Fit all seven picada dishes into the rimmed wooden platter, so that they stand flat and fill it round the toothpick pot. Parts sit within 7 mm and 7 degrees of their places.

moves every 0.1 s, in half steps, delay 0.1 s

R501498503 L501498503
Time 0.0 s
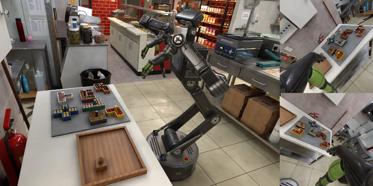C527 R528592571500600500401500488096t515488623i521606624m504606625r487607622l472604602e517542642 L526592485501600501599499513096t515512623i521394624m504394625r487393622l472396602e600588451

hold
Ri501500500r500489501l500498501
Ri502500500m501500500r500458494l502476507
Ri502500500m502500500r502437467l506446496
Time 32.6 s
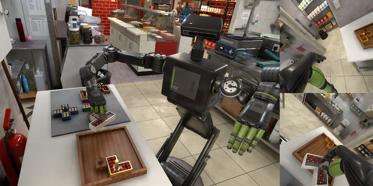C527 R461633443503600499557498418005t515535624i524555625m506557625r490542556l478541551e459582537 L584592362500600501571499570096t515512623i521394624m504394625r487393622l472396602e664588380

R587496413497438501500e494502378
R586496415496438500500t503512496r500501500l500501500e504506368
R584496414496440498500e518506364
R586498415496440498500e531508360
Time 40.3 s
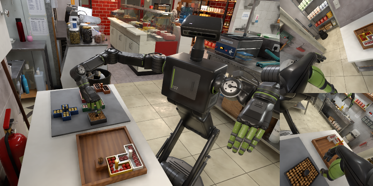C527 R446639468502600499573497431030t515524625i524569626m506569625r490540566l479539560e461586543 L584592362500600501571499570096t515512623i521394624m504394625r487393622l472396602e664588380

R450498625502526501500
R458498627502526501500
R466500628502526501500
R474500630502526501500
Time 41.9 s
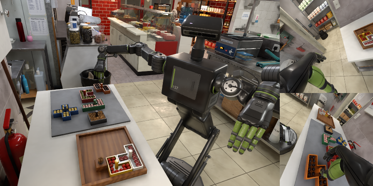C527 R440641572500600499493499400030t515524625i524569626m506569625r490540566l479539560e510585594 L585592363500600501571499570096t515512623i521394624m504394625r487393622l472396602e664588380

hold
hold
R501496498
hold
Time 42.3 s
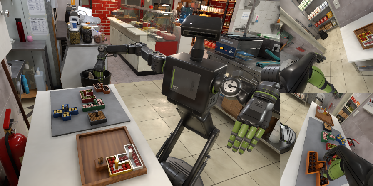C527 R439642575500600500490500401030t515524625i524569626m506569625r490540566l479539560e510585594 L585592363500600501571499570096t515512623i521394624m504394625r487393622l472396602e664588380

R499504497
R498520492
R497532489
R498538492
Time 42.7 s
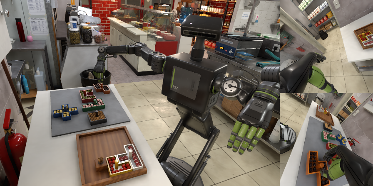C527 R438645574500600500490500400030t515524625i524569626m506569625r490540566l479539560e509586594 L585592363500600501571499570096t515512623i521394624m504394625r487393622l472396602e664588380

R499536497
R501528498
R501516498
R499506497
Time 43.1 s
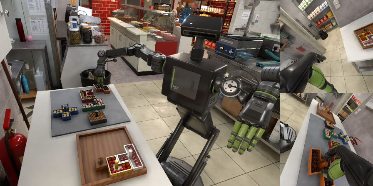C527 R438652574500600500490500401030t515524625i524569626m506569625r490540566l479539560e508587594 L585592363500600501571499570096t515512623i521394624m504394625r487393622l472396602e664588380

hold
hold
Rt500506500i500494500m500495500
hold
Rt500506500i500494500m500495500
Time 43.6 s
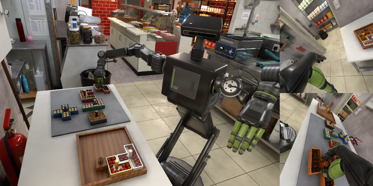C527 R438652574500600500490500400024t515527625i524566626m506566625r490540566l479539560e508588594 L585592363500600501571499570096t515512623i521394624m504394625r487393622l472396602e664588380

Rt500505500i500493500m500495500
Rt500505500i500494500m500495500
Rt500505500i500493500m500495500
Rt500501500i500493500m500495500
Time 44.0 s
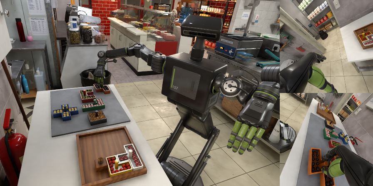C527 R438652574500600500490500400011t515533625i524558626m506560625r490540566l479539560e508588594 L585592363500600501571499570096t515512623i521394624m504394625r487393622l472396602e664588380

Ri499493499m500495500
Ri499498499m500495500
Rt500507498i499496498m500499499
Rt501513496i499495498m500499498r500501498l500500498
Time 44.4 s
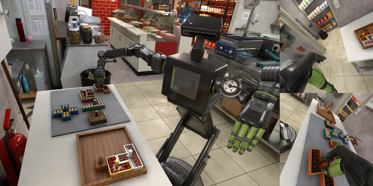C527 R438652574500600500490500400008t515532625i524554626m507555626r490540566l479539560e508588594 L585592363500600501571499570096t515512623i521394624m504394625r487393622l472396602e664588380

Rm500498498r500500497l501500497
R499494497t501511497r500500497
R499486497i498494498m499496498r500500497l501501497
R499472497r500500497
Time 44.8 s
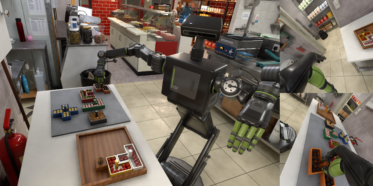C527 R438652574500600500490500400006t515535624i525554626m507557625r490540563l479539557e508588594 L585592363500600501571499570096t515512623i521394624m504394625r487393622l472396602e664588380

R502454496
R502438496t502511497m500495498r500500497l500500498
R501432498t502512497i498493498l500500498
R501438498t502513496i498492497m500494497r500501497l500500498
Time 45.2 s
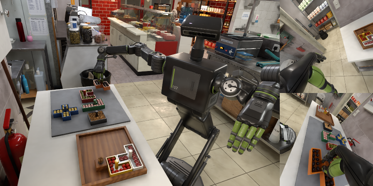C527 R438642574500600500490500400005t515535624i524554626m506557625r491540559l479540554e509586594 L585592363500600501571499570096t515512623i521394624m504394625r487393622l472396602e664588380

R501454498l500501498
R499470497
Rr499501499
hold
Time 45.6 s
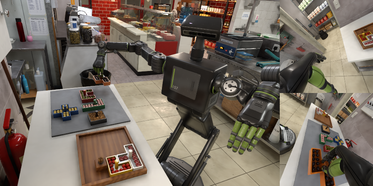C527 R438634574500600500490500401005t515535625i524554626m506557625r491541557l479541552e510584594 L585592363500600501571499570096t515512623i521394624m504394625r487393622l472396602e664588380

Rr499501499l500501499
hold
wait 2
R501496494
R502496492
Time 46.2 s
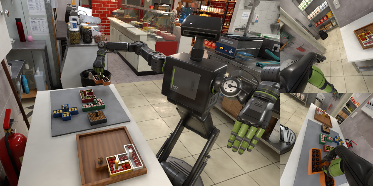C527 R438634574500600500490500400005t515535624i524554626m506557625r490542556l478542551e510584594 L585592363500600501571499570096t515512623i521394624m504394625r487393622l472396602e664588380

R501496494
hold
hold
R504494484500496500500
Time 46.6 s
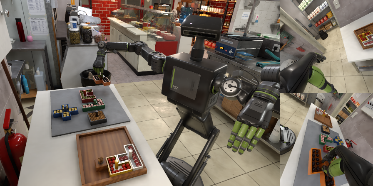C527 R438634573500600500490500400005t515535624i524554626m506557625r490542556l478542551e510584594 L585592363500600501571499570096t515512623i521394624m504394625r487393622l472396602e664588380

R508492468500492500500
R508492443500484500500
R503492420500476500500
R488492397498470499500
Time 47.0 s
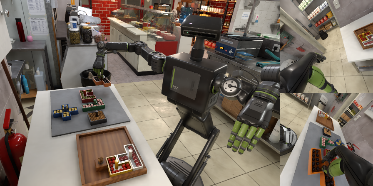C527 R440633565500600500499500400005t515535624i524554626m506557625r490542556l478542551e510584594 L585592363500600501571499570096t515512623i521394624m504394625r487393622l472396602e664588380

R471494386498466499500
R468496380498466499500
R472498380500468500500
R482496378500470500500
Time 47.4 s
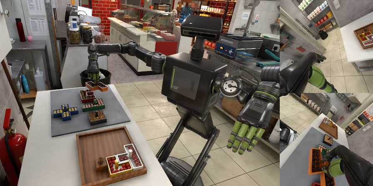C527 R434633541501600499523499403005t515535624i524554626m506557625r490542556l478542551e496584588 L584592363500600501571499570096t515512623i521394624m504394625r487393622l472396602e664588380

R490496376500472500500
R498496378499474502500
R506496378497474501500
R515496378498474499500
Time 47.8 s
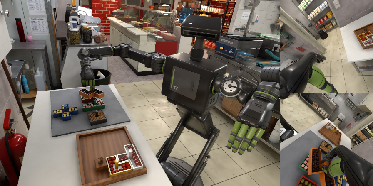C527 R432633514500600499543499410005t515535624i524554626m506557625r490542556l478542551e481585576 L584592362500600501571499570096t515512623i521394624m504394625r487393622l472396602e664588380

R521496379500474500500
R529496381499476502500
R536496385497476501500e457500433
R544494387498476499500e461498430
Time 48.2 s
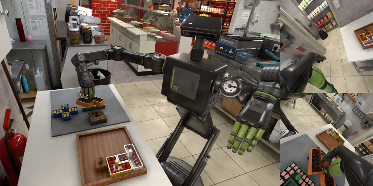C527 R437633489501600499559499419005t515535624i524554626m506557625r490542556l478542551e470587562 L584592362500600501571499570096t515512623i521394624m504394625r487393622l472396602e664588380

R550494388498474499500e463498425
R559496393500474500500e469500424
R564496396499474502500e474500422
R571496400497472501500e478502419
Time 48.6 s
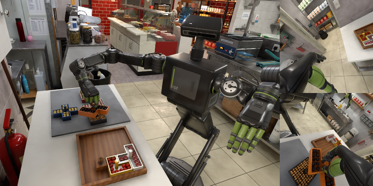C527 R447633465501600499573499432005t515535624i524554626m506557625r490542556l478542551e462586546 L584592362500600501571499570096t515512623i521394624m504394625r487393622l472396602e664588380

R576496407498472499500e483500420
R583496411498470499500
R586496417497468501500
R591496422497466501500
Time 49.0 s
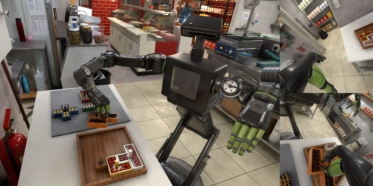C527 R464633444502600499587498450005t515535624i524554626m506557625r490542556l478542551e458587528 L584592362500600501571499570096t515512623i521394624m504394625r487393622l472396602e664588380

R590496424497464501500e503500399
R570500413498466499500e512498386
R545508406498470499500e523504378
R524526427498480499500e524514406
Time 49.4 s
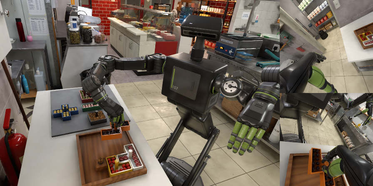C527 R480633426502600499596498474005t515535624i524554626m506557625r490542556l478542551e459587506 L585592362500600501571499570096t515512623i521394624m504394625r487393622l472396602e664588380

R512540457497488501500e518520446
R503538486e509522475
R500524500e503512495
R500510504
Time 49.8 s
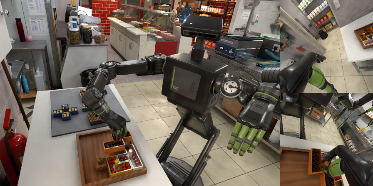C527 R483641417502600498598498482005t515535624i524554626m506557625r490542556l478542551e463591492 L585592362500600501571499570096t515512623i521394624m504394625r487393622l472396602e664588380

R500502504500500500500
hold
hold
hold
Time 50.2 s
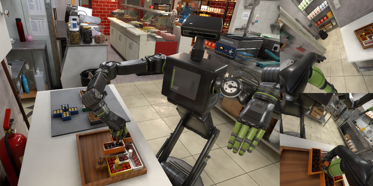C527 R483642417502600498598498481005t515535624i524554626m506557625r490542556l478542551e463592492 L585592362500600501571499570096t515512623i521394624m504394625r487393622l472396602e664588380

hold
R500496504
R501496507
R501496507
hold
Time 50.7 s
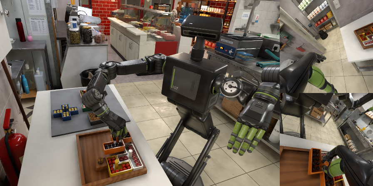C527 R483642417502600498598498481005t515535624i524554626m506557625r490542556l478542551e462592492 L585592362500600501571499570096t515512623i521394624m504394625r487393622l472396602e664588380

R500496504
hold
hold
R499500502500498500500
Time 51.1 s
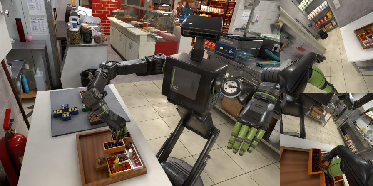C527 R483642418502600498598498481005t515535624i524554626m506557625r490542556l478542551e462592493 L585592362500600501571499570096t515512623i521394624m504394625r487393622l472396602e664588380

R499504502
R499506502
R499506502
R501504503
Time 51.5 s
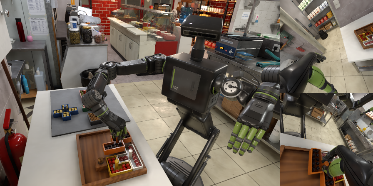C527 R482644417502600498598498482005t515535624i524554626m506557625r490542556l478542551e463592492 L585592362500600501571499570096t515512623i521394624m504394625r487393622l472396602e664588380

R501504503
R502504501500498500500
R501504498500496500500
R501504498
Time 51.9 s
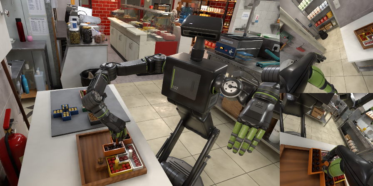C527 R483645417502600499598498483005t515535624i524554626m506557625r490542556l478542551e463593492 L584592362500600501571499570096t515512623i521394624m504394625r487393622l472396602e664588380

R501506498500496500500
R503508499
R502508501
R503506504497502501500
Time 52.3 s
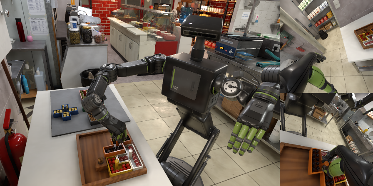C527 R483647416502600499599498485005t515535624i524554626m506557625r490542556l478542551e464594490 L585592362500600501571499570096t515512623i521394624m504394625r487393622l472396602e664588380

R503506504
R504506505500504500500
R505506503
R504506502500502500500
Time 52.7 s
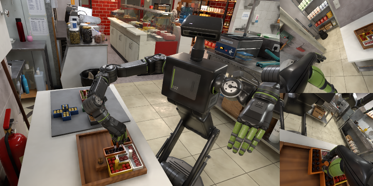C527 R483650416502600498599498484005t515535624i524554626m506557625r490542556l478542551e463596491 L584592362500600501571499570096t515512623i521394624m504394625r487393622l472396602e664588380

R502504501
R501504503
R501504503
Rt503513496i498494498r500501499
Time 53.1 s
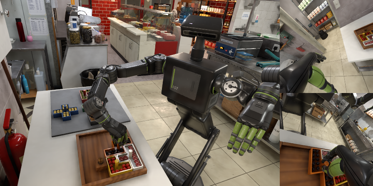C527 R484651416502600498599498483005t515535624i524554626m506557625r490542556l478542551e464597491 L585592362500600501571499570096t515512623i521394624m504394625r487393622l472396602e664588380

R501496503
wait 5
R501498503t502512496
Rt501505499i499497499m500497499
Rt500499500i500501500m500501500
Rt500497500i500503500m500503500
Rt500496500i500505500m500505500
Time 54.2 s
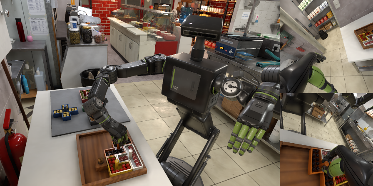C527 R484652416502600498599498483007t515534625i524555626m506557625r490543556l478542551e464597491 L585592362500600501571499570096t515512623i521394624m504394625r487393622l472396602e664588380

Rt500489500i500515500m500513500r500499502l500499501
Rt500491499i500514499m500509500r500498506l501498505
Rt500495499i500509499r500499505l500499504
Ri500502500r500498504l501498504
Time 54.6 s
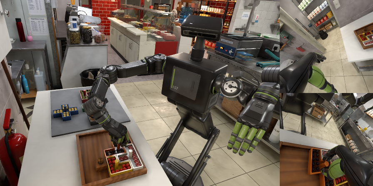C527 R484652416502600498599498483028t515525625i524567626m506568625r490541558l478541552e464597491 L585592362500600501571499570096t515512623i521394624m504394625r487393622l472396602e664588380

Rt500501500r500499505l501498503
Rl501499503
R500482504r500501503
R497458505l500500501
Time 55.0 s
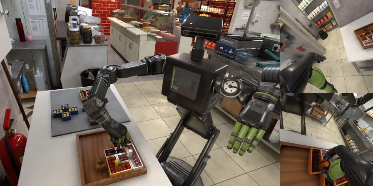C527 R484652416502600498599498483029t515525624i524569626m506569625r490540564l479538558e464597491 L585592362500600501571499570096t515512623i521394624m504394625r487393622l472396602e664588380

R474442522500512500500r500500501l500500501
R444440547500528500500l500500501
R417458573501542498500e471476594
R404480584501548498500e478484607
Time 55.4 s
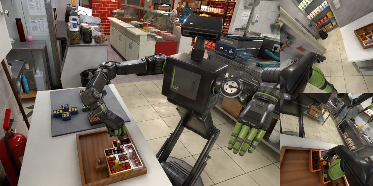C527 R478642421501600498596498474029t515525624i524569626m506569625r490540566l479539559e461593498 L585592362500600501571499570096t515512623i521394624m504394625r487393622l472396602e664588380

R397496587503552499500e488492610
R397500587502552501500e496498603
R397500587502552501500e503496595 Le501500498
R397498587502550501500e507494586
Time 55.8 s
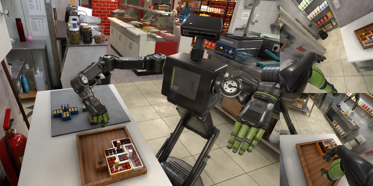C527 R457639439502600499580498440029t515525624i524569626m506569625r490540566l479539559e458590521 L584592362500600501571499570096t515512623i521394624m504394625r487393622l472396602e663589380

R396498589502550501500e510496574
R397498587502552501500e514496567
R397502587502552501500e514496558
R397502587502550501500e513496546
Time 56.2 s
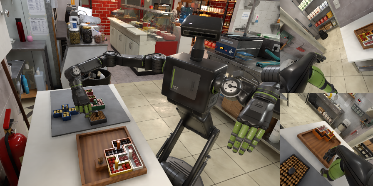C527 R435639458501600499551499414029t515525624i524569626m506569625r490540566l479539559e460589538 L584592362500600501571499570096t515512623i521394624m504394625r487393622l472396602e664588380

R397502587502552501500e513498539
R398502586501552503500e508498527
R406504581501548503500e505502516
R418504571502542501500e502500505
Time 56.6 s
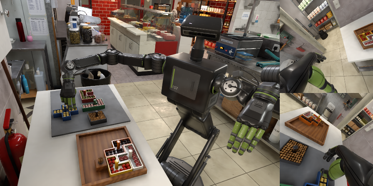C527 R412640476501600500515499401029t515525624i524569626m506569625r490540566l479539559e462589546 L584592362500600501571499570096t515512623i521394624m504394625r487393622l472396602e664588380

R440504551502530501500
R462502532501518503500
R482500515501510503500
hold
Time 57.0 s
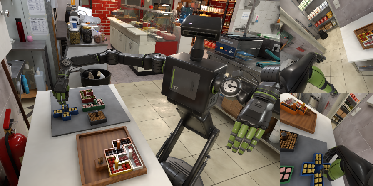C527 R398642488501600500492500400029t515525624i524569626m506569625r490540566l479539559e462589547 L584592362500600501571499570096t515512623i521394624m504394625r487393622l472396602e664588380

hold
hold
hold
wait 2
R504496497
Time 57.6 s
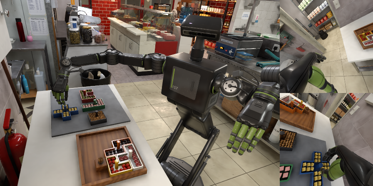C527 R398642489500600500490500401029t515525624i524569626m506569625r490540566l479539559e462589547 L584592362500600501571499570096t515512623i521394624m504394625r487393622l472396602e664588380

hold
hold
R503500499
R503512499
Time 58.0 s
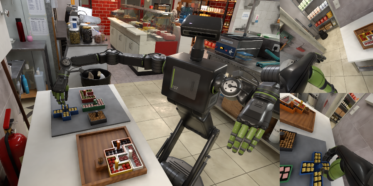C527 R398642488500600500490500401029t515525624i524569626m506569625r490540566l479539559e462589547 L584592362500600501571499570096t515512623i521394624m504394625r487393622l472396602e664588380

R502526496
R501538498
R500540500
R502532501
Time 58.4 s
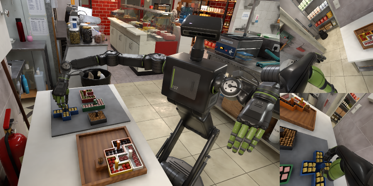C527 R398648488500600500490500401029t515525624i524569626m506569625r490540566l479539559e462591546 L584592362500600501571499570096t515512623i521394624m504394625r487393622l472396602e664588380

R504522502
hold
R502502501
hold
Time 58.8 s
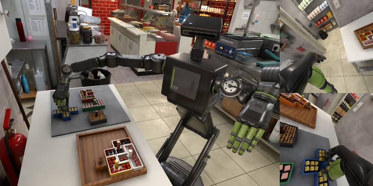C527 R398653488500600500490500401029t515525624i524569626m506569625r490540566l479539559e462593546 L584592362500600501571499570096t515512623i521394624m504394625r487393622l472396602e664588380

Rt500504500i500493499m500495500
hold
Rt500504500i500494500m500495500
Rt500503500i500496500m500495500
Rt500503500i500496500m500495500
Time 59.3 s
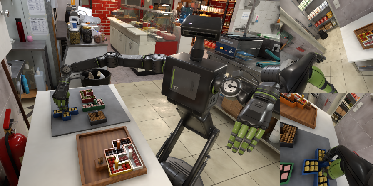C527 R398653488500600500490500401019t515529624i524562625m506563625r490540566l479539559e462593546 L584592362500600501571499570096t515512623i521394624m504394625r487393622l472396602e664588380

Rt500503500i500495500m500495500
Rt500504500i500495500m500495500
Rt500504500i499495500m500495500
Rt500499500i499495500m500495500
